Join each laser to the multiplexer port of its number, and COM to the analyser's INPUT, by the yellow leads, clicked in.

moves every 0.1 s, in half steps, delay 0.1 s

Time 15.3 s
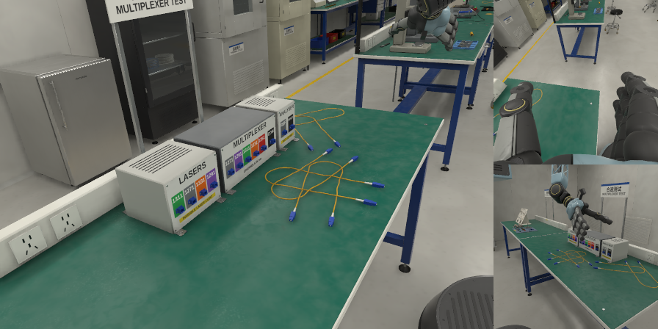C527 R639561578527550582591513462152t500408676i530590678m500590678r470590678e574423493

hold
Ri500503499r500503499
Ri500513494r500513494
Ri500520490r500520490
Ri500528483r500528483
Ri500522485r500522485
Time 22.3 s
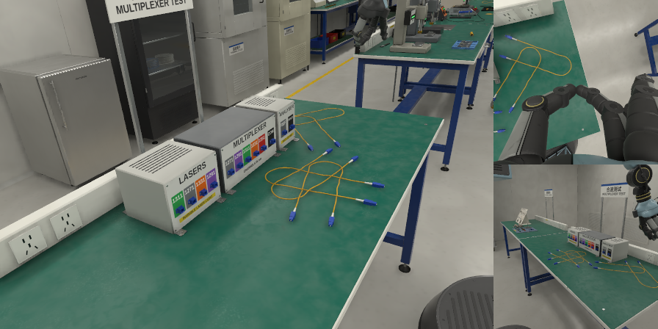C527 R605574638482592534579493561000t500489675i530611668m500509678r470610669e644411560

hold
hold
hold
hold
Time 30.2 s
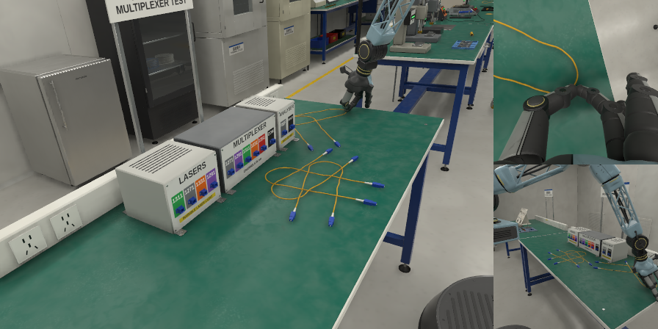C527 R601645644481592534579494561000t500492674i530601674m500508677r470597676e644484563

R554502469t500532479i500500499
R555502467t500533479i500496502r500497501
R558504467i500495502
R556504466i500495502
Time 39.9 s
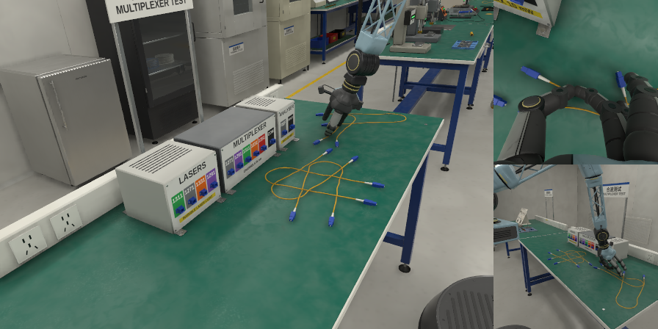C527 R569645587467592519533493594000t500488673i530595677m500504674r470595676e632474552

R524502512
R512502507
R506502502
hold
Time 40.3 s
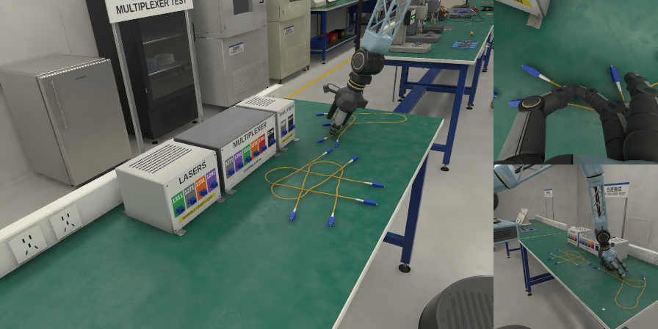C527 R572645588466592519533493594000t500488673i530595677m500504674r470595676e635474554

hold
hold
hold
R502502501
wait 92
R502500501
R502484501t500526486i500504498m500462473r500503499
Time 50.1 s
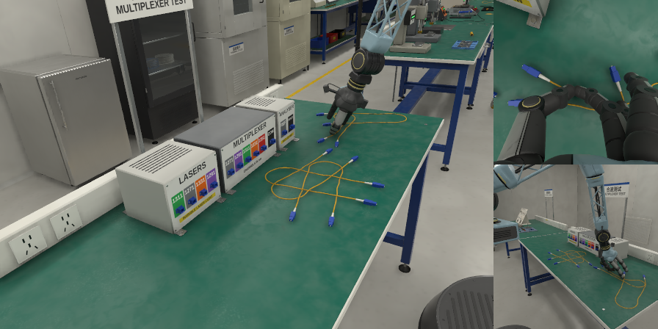C527 R572645588467592519533493594000t500488673i530595677m500504674r470595676e635474554

R502464501t500511495i500515492m500483490r500516492
R500450500t500494502i500522487m500509502r500521488
R500452500t500489503m500518504r500521487
R500470500i500514489m500516503r500515488
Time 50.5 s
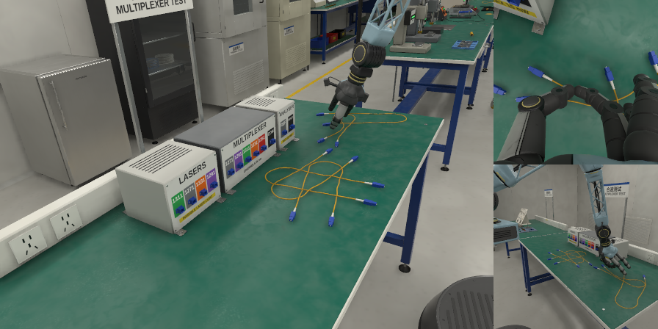C527 R572637588466592518533493594003t500484674i530614666m500511676r470615665e637467551

Ri500511491r500510492
hold
hold
hold
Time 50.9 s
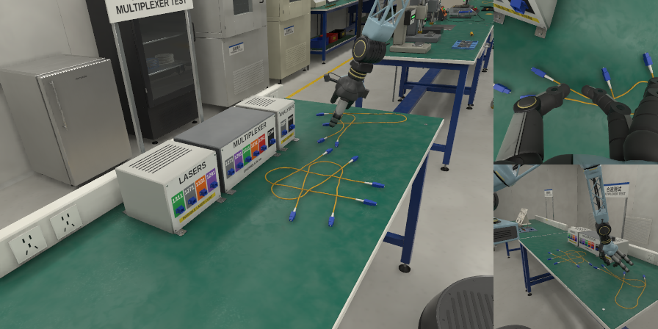C527 R572635588466592518533493594021t500477676i530625657m500521678r470625657e637466550

Rt500496502m500504502
Rt500479506m500520505
Rt500460507m500544506
Rt500444501m500558500
Rt500449495m500550494
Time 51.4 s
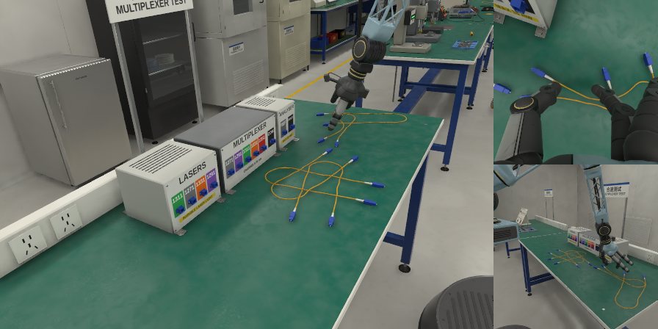C527 R572635588466592518533493594095t500443683i530625657m500561685r470625657e637466550

Rm500529493
Rt500481494
hold
hold
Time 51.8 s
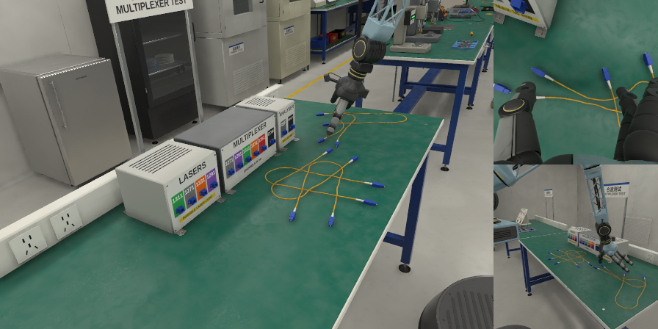C527 R572635588466592518533493594152t500410677i530625657m500590678r470625657e637466550

R500490497t500501499m500497500
R498480493498504499500t500505500m500493500
R494472485494516501500t500509500m500490500
R489472476492530501500t500510500m500490500
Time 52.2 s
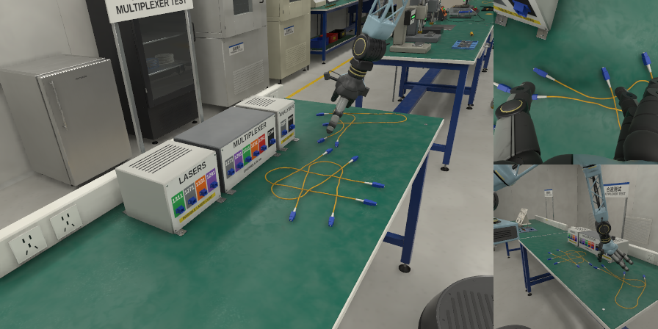C527 R572632587467593518537495593146t500414676i530625657m500583678r470625657e636463547

R487472469492542501500t500510500m500490500
R485474462493548499500t500508500m500490500
R486476457493550502500t500507499m500489499
R486480457493550505500t500506499m500489500
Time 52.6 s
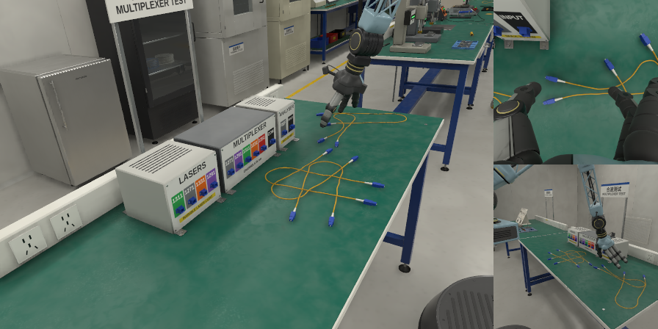C527 R569627580472593522564501577122t500425677i530625657m500570678r470625657e626456535

R487484459491550508500t500506499m500489500
R484486459488550511500t500507500m500489500
R484490459486550514500t500508500m500488500
R487492459486550514500t500509500m500488500
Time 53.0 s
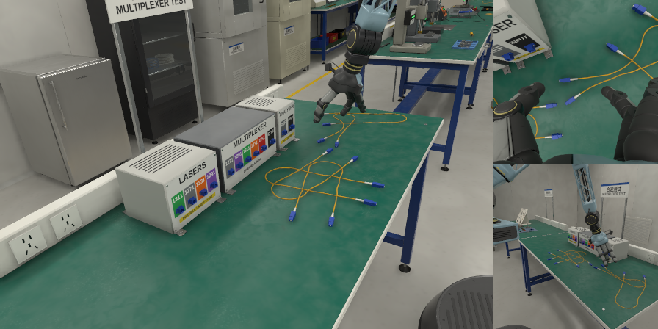C527 R566624572474593525587512549101t500432676i530625657m500556678r470625657e621453527

R486494460483550515500t500509500m500488497
R484496459483550515500t500509500m500489492
R486500460483550515500t500509500m500489487
R486504460481550513500t500510500m500490486
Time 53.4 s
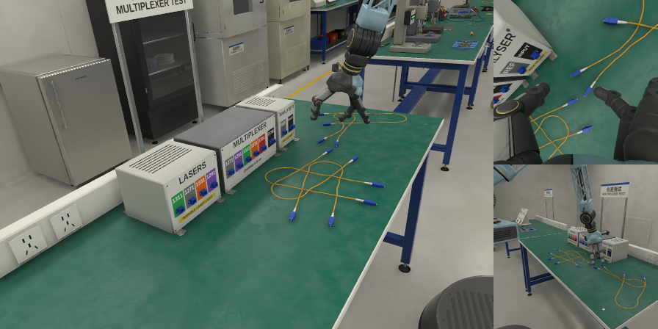C527 R563623564473593524596525513076t500442676i530625657m500540670r470625657e622451527

R486506460481550513500t500509500m500490490
R488508461482546509500t500510496m500490495
R491508472486534504500t500510490m500490498
R492506481492520501500t500511486m500494499
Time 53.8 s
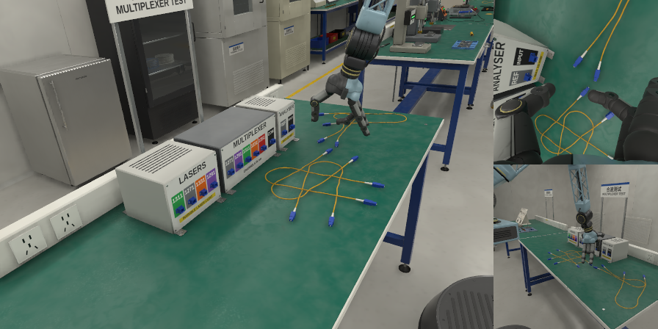C527 R561625556474594521593530479051t500454673i530625657m500528660r470625657e621452526

R495504491494512498500t500511485m500495499
R499504492494510498500t500510490m500496500
R498502490494510498500t500508495
R498504490494510498500t500507499
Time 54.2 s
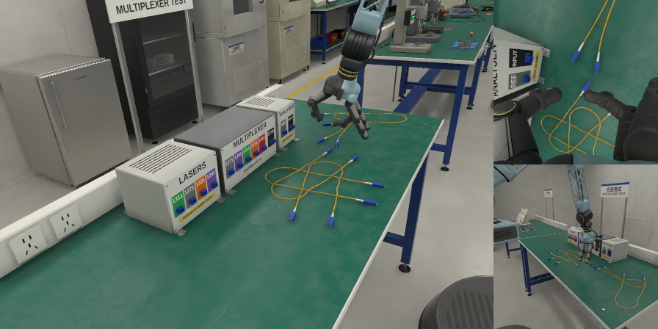C527 R560626554477595519591528470033t500467657i530625657m500523660r470625657e614452519

R496504492494510498500t500506501
R496506489494510498500t500506501
R496504492497510497500t500501500m500499499e442510422
R498504493495510496500t500506498i500498502m500490496r500498502e436518414
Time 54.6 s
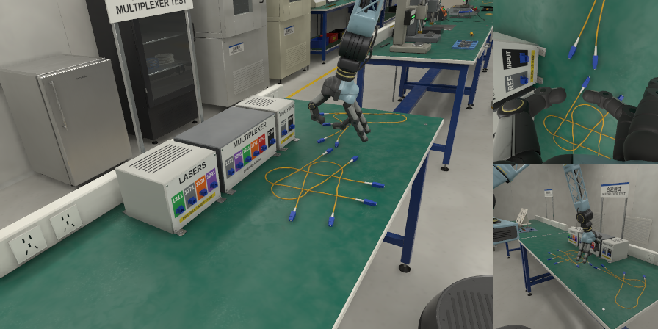C527 R560627553479596517589526463026t500473658i530625657m500522660r470625657e603453505

R495504491495510493500t500501500i500499500m500499500r500500499
R495506491494512492500t500502500m500499500r500500499
R496506492495512493500t500501501i500502498m500505502r500502498
R499506494495512493500i500503497r500503497
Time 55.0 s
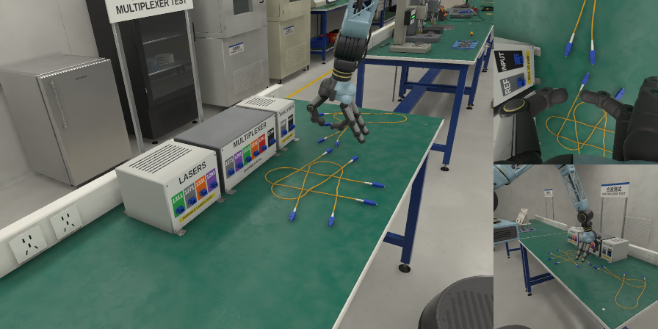C527 R559627551484598514587521455021t500475658i530620661m500519659r470621661e591458490

R499506492495510493500i500503497r500503497
R498506490495510491500i500505496r500505496
R496512489492516488500r500503497
R494520485488526480500i500505496
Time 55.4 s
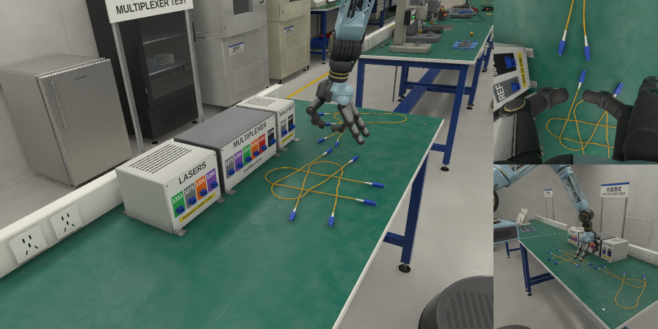C527 R559629549491599511583513446023t500476658i530622660m500521660r470621660e584464480

R494528482488532477500i500504497r500504496
R493534484491532477500i500502498e439594430
R496538489494526482500r500505496e453584454
R498538493498514490500r500505496
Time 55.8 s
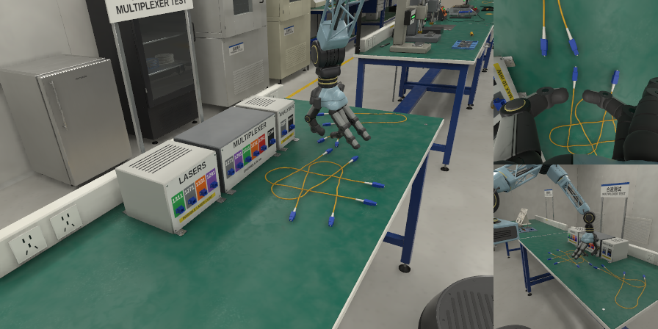C527 R558635546508600504571497430023t500476658i530624658m500521660r470621660e572481467

R498530496r500504496
Rr500501499
R500504500r500502498
hold
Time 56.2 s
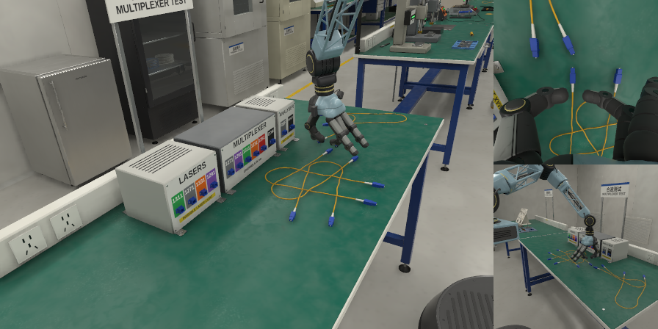C527 R558639546509600504569496428023t500476658i530623659m500521660r470622659e571485466

hold
R502508504
R502516504
R504526508
R504532508500502500500
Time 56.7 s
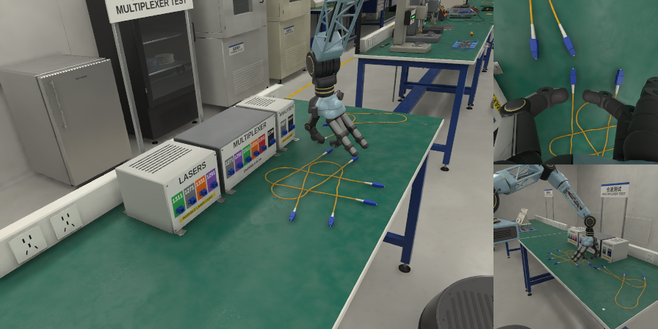C527 R558641546509600504569496428023t500476658i530623659m500521660r470623659e570487468

R504530508
R502524504
R500512503
hold
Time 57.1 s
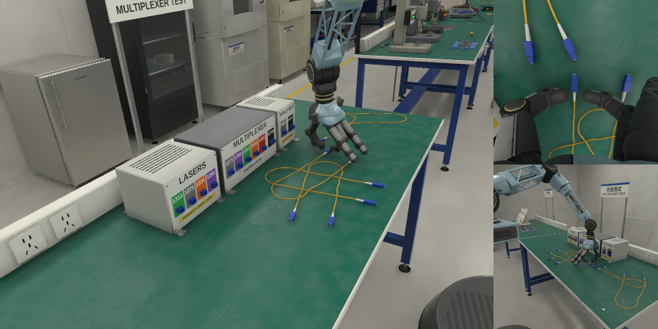C527 R558647547509600503569496427023t500476658i530623659m500521660r470623659e569490470

hold
hold
R501500498
R501504498499500502500
R500508497
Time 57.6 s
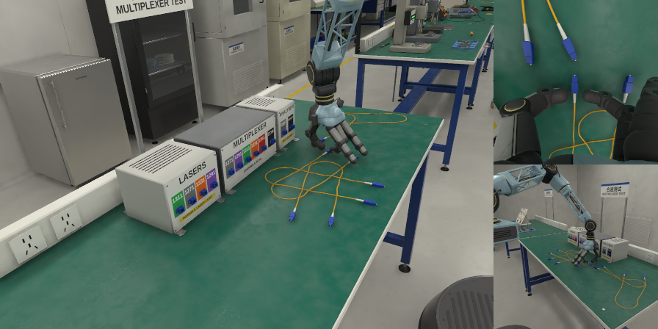C527 R558647547509600503569496427023t500476658i530623659m500521660r470623659e569490471

R500510500
R500510500
R500510500
R500510500
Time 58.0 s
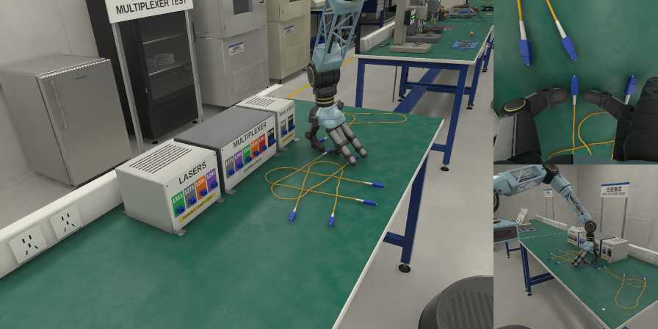C527 R558649547508600503569496428023t500476658i530623659m500521660r470623659e569491472

R500510500
R500498500
hold
hold
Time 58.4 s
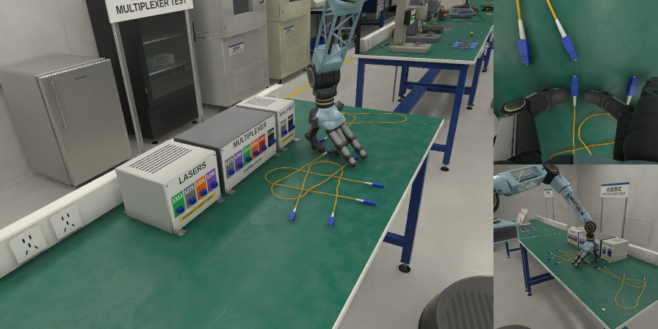C527 R558649547508600503569497427022t500476658i530623659m500521660r470623659e569491472

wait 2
R500500500
R500502500
R500504500500498500500
R502506501
hold
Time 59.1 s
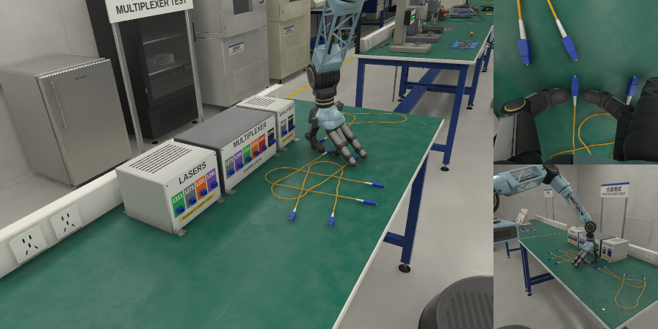C527 R558650547508600503569497428022t500476657i530623659m500521660r470623659e569492472

R500504500501500498500
hold
hold
Ri500502498r500502498
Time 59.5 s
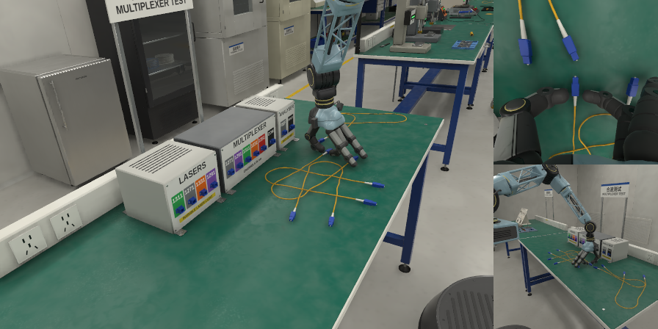C527 R558650548509600504569497428022t500477657i530623659m500522660r470623659e568492472

R503504500t500503501m500496500
Rt500504501m500495500
hold
Rt500503500m500495500
Rt500503500m500495500
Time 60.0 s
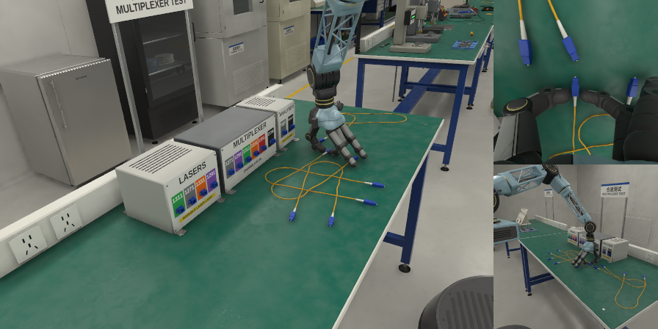C527 R558650548508600504569497428014t500480657i530622659m500517660r470622660e569492472

Rm500495500
Rt500499500m500499499
Rt500508496i500500499m500486492r500500499
Rt500516491i500497503m500474482r500497503
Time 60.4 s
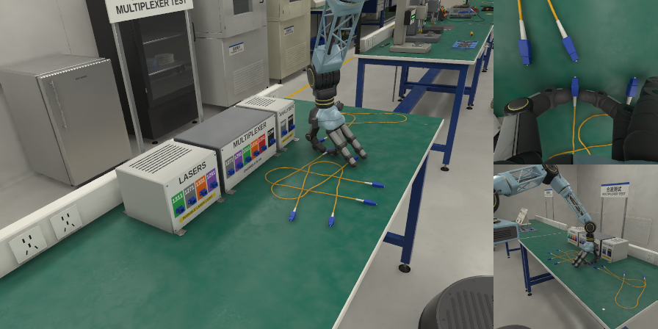C527 R558650548509600504569497428008t500481657i530621660m500513659r470621660e568492472

Rt500520487i500493505m500469476r500494505
R500500500i500493505m500470477r500492506
R500496500t500521487i500492506m500468476r500490507
R500490500i500492505
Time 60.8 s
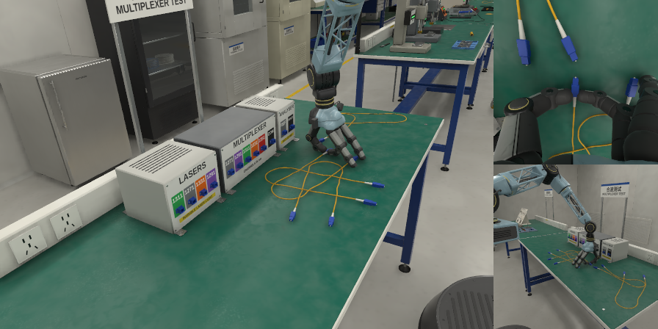C527 R558650547509600503569496428006t500483656i530613666m500512659r470617664e568492472

R500482500i500492505r500492506
R500476500i500494504m500467475r500492505
R498472499i500493504r500492505
R500474500
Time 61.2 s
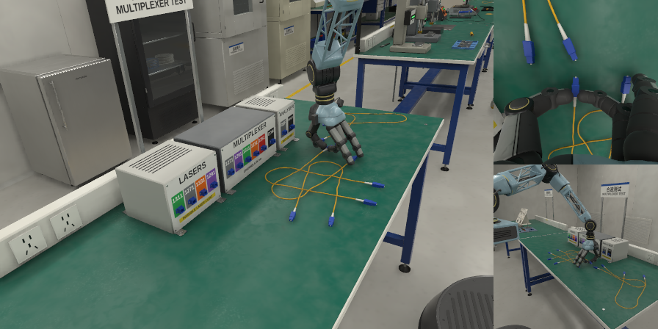C527 R558645547509600504569497428006t500484656i530604672m500513659r470606671e569489470

R500478500i500497502r500494503
R502486501i500497501r500495503
Rr500495502
Ri500499500r500496502
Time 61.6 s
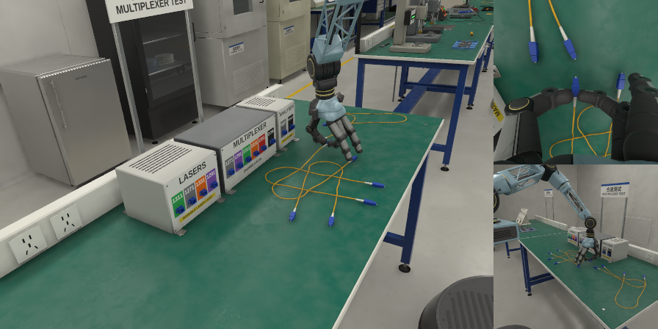C527 R558642547509600504569497428006t500484656i530599675m500513659r470599675e570487469

Ri500497501
Ri500496502r500496501
Ri500511494r500511493
Ri500521487r500521487
Ri500521487r500521487
Ri500519485r500517488
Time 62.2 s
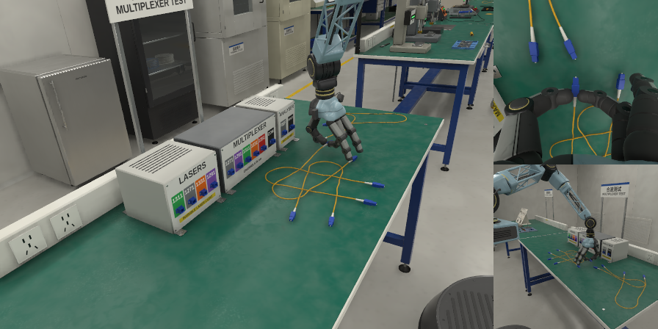C527 R558642547509600504569497428006t500484656i530611667m500513659r470611667e570487469

Rr500512490
hold
Ri500506495
hold
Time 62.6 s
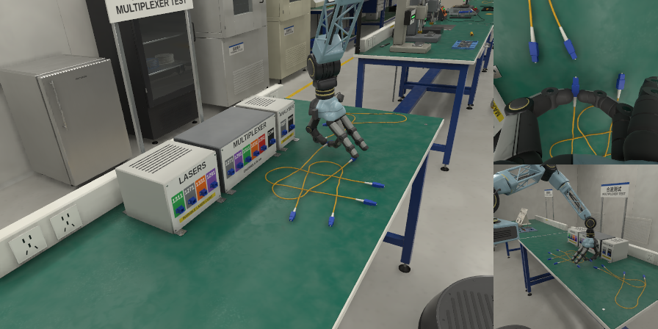C527 R558642547509600504569497428006t500484656i530621660m500513659r470625656e570487469

hold
hold
R498484499
R497466495500498500500
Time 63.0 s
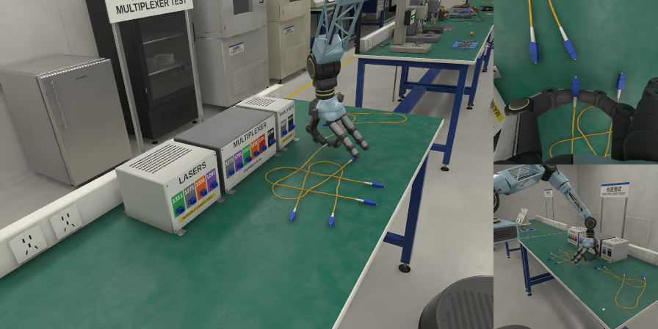C527 R558642547509600504569497428006t500484656i530625657m500513659r470626655e570486469

R487446481500490503500
R478438467502480507500
R462440451506468518500
R457452442511462527500
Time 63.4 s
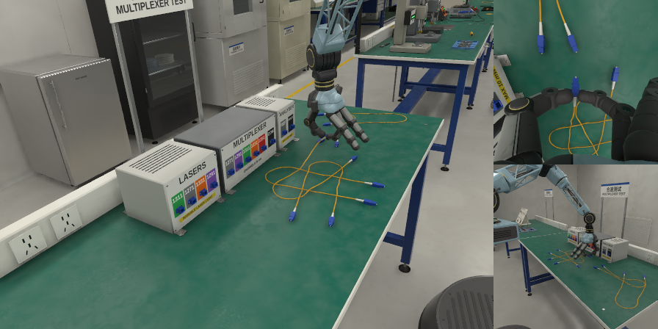C527 R555631543505600506576500435006t500484656i530625657m500513659r470626655e576474464

R460468447511466527500
R470480460509476520500
R475490467507480516500
R477490468507482516500e541456554
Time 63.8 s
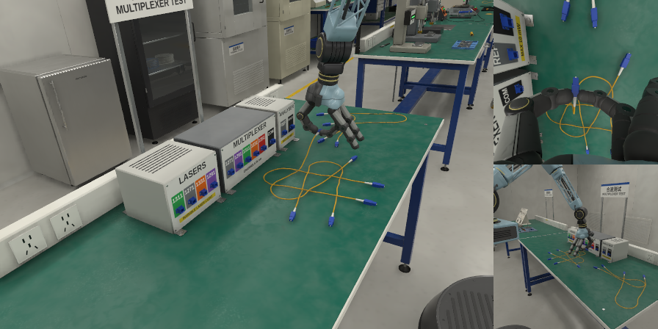C527 R547626534486598512587518453006t500484656i530625657m500513659r470626655e585459469

R478488470507482516500e543458561
R476490470504480514500e534470551
R475494467504480511500e520484526
R475496464504480508500e503494490
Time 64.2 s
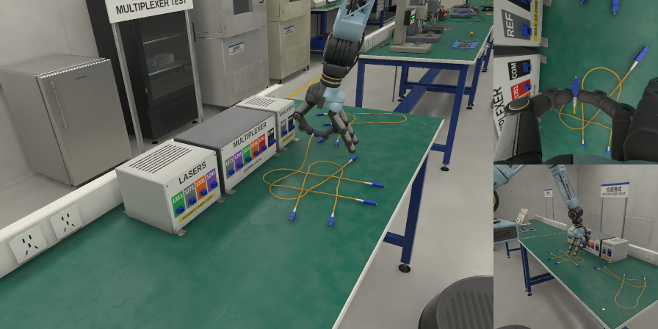C527 R542624527475596514590528467006t500484656i530625657m500513659r470626655e592453478

R476496463506480508500e487504453
R472494464506480508500e479510431
R459494452508472506500
R444494429509460502500
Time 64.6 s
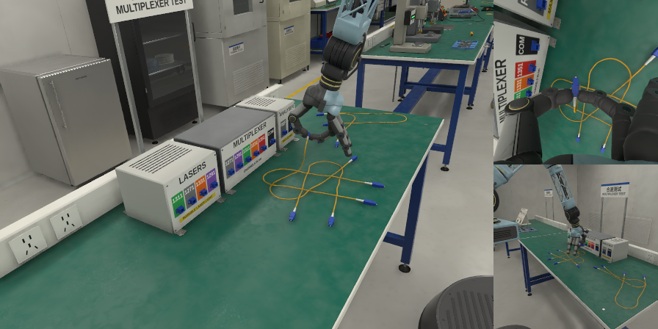C527 R536623520468594514592534481006t500484656i530625657m500513659r470626655e589454467

R433494412513452500500
R430496409514450499500
R431500408513450500500
R430500409513450500500
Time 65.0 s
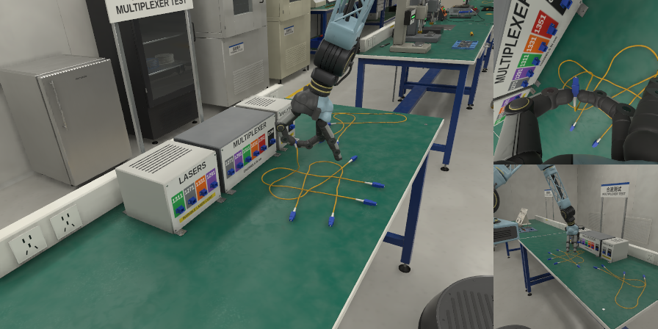C527 R523622503465593511593534515006t500484656i530625657m500513659r470626655e587456456

R434504410513452497500e486522435
R434504413512454494500e485530421
R443506425510460490500e484538412
R454508439510468488500e485542411
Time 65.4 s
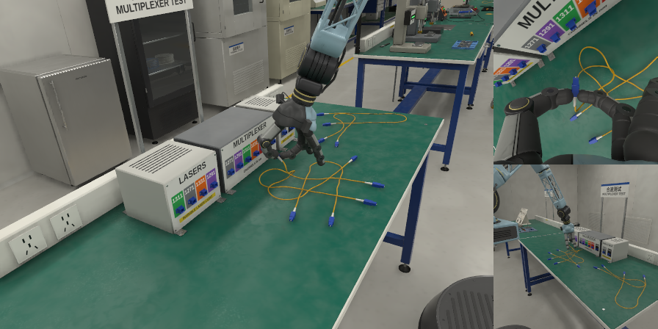C527 R509623485464593506583529547006t500484656i530625657m500513659r470626655e584462441

R464508453510476485500e486548409
R467508458508478484500e488552413
R461512456512474479500e485570411
R451518452514470473500e480592407
